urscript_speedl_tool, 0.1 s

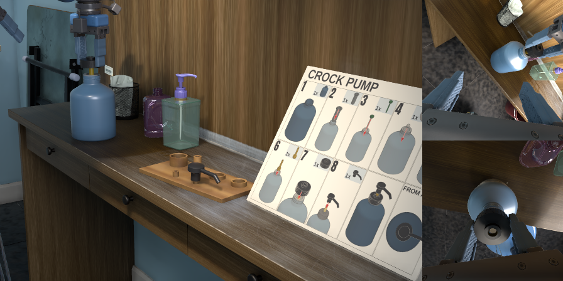R -316 275 1762, 0 100 0, 84 0 -54, 54. L -519 219 1678, 49 76 42, 87 -39 -30, 94. Base. Camera 483, 0 27 96, 100 -1 0

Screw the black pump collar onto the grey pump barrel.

speedl(in_tool([0.000, -0.001, 0.062, -0.01, -0.01, -0.39]), a=5) # right
rq_move(137) # right
speedl(in_tool([0.000, 0.000, 0.000, 0.00, 0.00, 0.00]), a=5) # left
rq_move(0) # left
set_base([0.000, 0.000, 0.00])
